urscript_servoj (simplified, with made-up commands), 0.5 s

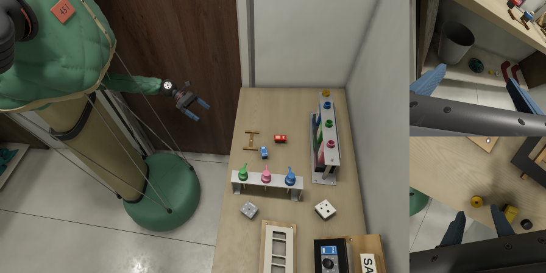R joints 47 82 -86 97 77 -53 -19, 540 -679 870, 0 0 -100, 62 -78 -1, 46. L joints -39 -4 1 112 64 -31 124, 397 129 756, 79 -43 -44, -31 -89 33, 110. Torso joints 919. Base. Camera 640 -683 1693, -19 57 -80, 98 8 -17
right: servoj([0.8192, 1.4248, -1.5003, 1.6943, 1.3486, -0.9227, -0.3339])
right: rq_move(148)
left: servoj([-0.6724, -0.0685, 0.0137, 1.9604, 1.1085, -0.5340, 2.1589])
left: rq_move(0)
set_torso([0.919])
set_base([0.000, 0.000, 0.0000])

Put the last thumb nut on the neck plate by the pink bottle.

right: servoj([0.8123, 1.4035, -1.5129, 1.6703, 1.3431, -0.9035, -0.3320])
set_base([0.000, 0.000, 0.0002])
